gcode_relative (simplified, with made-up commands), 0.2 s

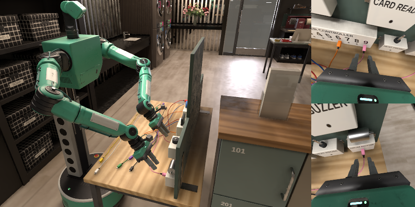R 719 -409 926, 63 0 -78, 0 -100 0, 28. L 710 -145 935, 66 1 -75, 0 -100 -1, 28. Base. Camera 955 -1148 1649, -27 85 -45, 96 29 -1

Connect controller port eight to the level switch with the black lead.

T1 G91 G1 X-33.2 Y3.0 Z22.1 A0.0 B-0.1 C-3.9 S27.8
T2 G91 G1 X-39.5 Y12.1 Z24.1 A-0.2 B0.0 C4.0 S27.8
